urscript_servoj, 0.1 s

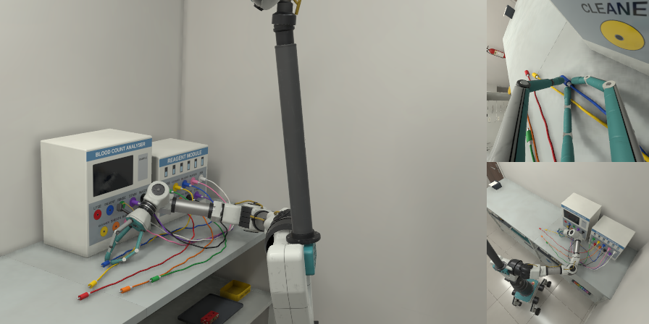R joints 64 65 -47 82 -62 68 -68, 669 -255 915, 33 72 -61, -15 -60 -79, 15, tips 0 -15 199, 12 8 199, -11 6 198. Torso joints 222. Base. Camera -3 1280 1660, 15 -96 -23, -98 -17 6
servoj([1.1092, 1.1296, -0.8269, 1.4285, -1.0738, 1.1839, -1.1887])
rq_move(233)
set_thumb([0.000, -0.015, 0.199])
set_index([0.012, 0.008, 0.199])
set_middle([-0.011, 0.006, 0.198])
set_torso([0.222])
set_base([0.000, 0.000, 0.0000])

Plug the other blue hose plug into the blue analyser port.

servoj([1.1073, 1.1292, -0.8271, 1.4309, -1.0744, 1.1816, -1.1875])
rq_move(223)
set_index([0.012, 0.007, 0.199])
set_middle([-0.018, 0.012, 0.201])
set_base([0.000, 0.000, 0.0002])
